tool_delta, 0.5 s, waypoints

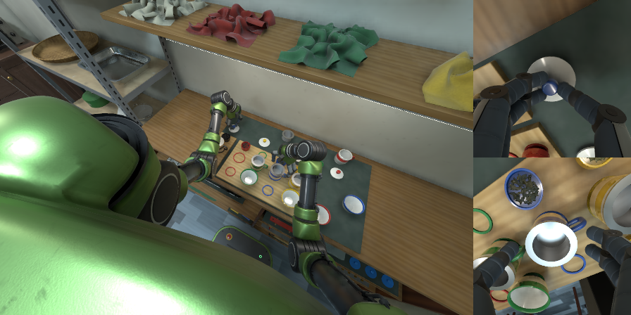R 213 678 353, -1 100 -1, 60 0 -80, 80, tips 0 -49 145, 12 48 147, -12 47 147. L -16 736 669, 0 100 0, 86 0 51, 10, tips 0 14 145, 12 -13 147, -12 -13 147. Base. Camera 1630, 0 86 51, 100 0 0

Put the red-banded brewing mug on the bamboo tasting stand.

R616548490499501500501t500500500i500500500m500500500 L414507413501501518490t500494498i500507497m500506498 B500500500
